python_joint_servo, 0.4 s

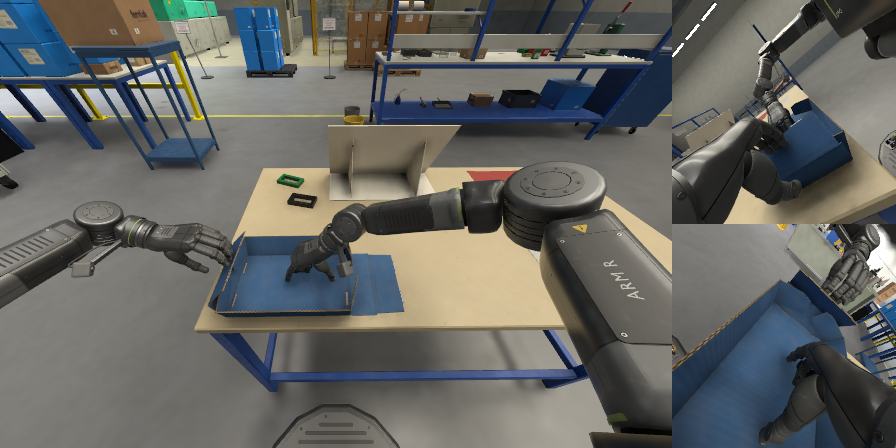R joints 100 14 -117 88 119 -30 -36, 447 73 12, 1 1 -100, -1 100 1, 74, tips 15 -15 121, 15 104 124, 6 44 74, -10 40 66, -21 39 59. L joints 68 71 -72 85 148 -73 -91, 433 290 94, 1 -47 -88, -1 88 -47, 54, tips 15 -12 124, 21 -80 125, 4 -81 125, -12 -82 122, -28 -84 109. Torso joints 240. Base. Head 0 39. Camera 119 2 532, 72 0 -70, 0 -100 0
right.servo_j([1.747, 0.253, -2.046, 1.544, 2.083, -0.525, -0.630])
right.gripper.move(0.074)
right.move_thumb(0.015, -0.015, 0.121)
right.move_index(0.015, 0.104, 0.124)
right.move_middle(0.006, 0.044, 0.074)
right.move_ring(-0.010, 0.040, 0.066)
right.move_little(-0.021, 0.039, 0.059)
left.servo_j([1.183, 1.231, -1.253, 1.491, 2.583, -1.274, -1.596])
left.gripper.move(0.054)
left.move_thumb(0.015, -0.012, 0.124)
left.move_index(0.021, -0.080, 0.125)
left.move_middle(0.004, -0.081, 0.125)
left.move_ring(-0.012, -0.082, 0.122)
left.move_little(-0.028, -0.084, 0.109)
torso.move(0.240)
base.move(0.000, 0.000, 0.000)
head.move(0.000, 0.682)

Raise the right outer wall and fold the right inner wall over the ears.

right.servo_j([1.730, 0.247, -2.064, 1.536, 2.073, -0.520, -0.631])
right.gripper.move(0.058)
right.move_thumb(0.015, -0.008, 0.123)
right.move_index(0.016, 0.091, 0.127)
right.move_little(-0.021, 0.038, 0.059)
left.servo_j([1.196, 1.184, -1.314, 1.580, 2.526, -1.133, -1.549])
left.gripper.move(0.053)
left.move_thumb(0.015, -0.013, 0.124)
left.move_index(0.021, -0.081, 0.125)
left.move_little(-0.027, -0.084, 0.110)
torso.move(0.239)
